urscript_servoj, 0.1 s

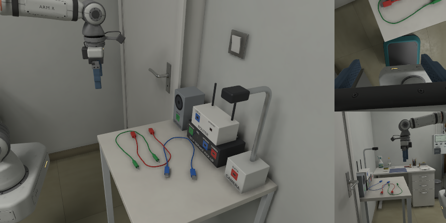R joints -19 -5 104 0 81 19, 413 119 261, 0 0 -100, 0 -100 0, 110. Torso joints 384. Camera 476 -758 605, 19 85 -48, 98 -19 4
servoj([-0.3244, -0.0914, 1.8216, -0.0001, 1.4111, 0.3244])
rq_move(0)
set_torso([0.384])

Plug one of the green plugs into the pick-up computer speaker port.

servoj([-0.2963, -0.0944, 1.8443, -0.0097, 1.3688, 0.3592])
rq_move(93)
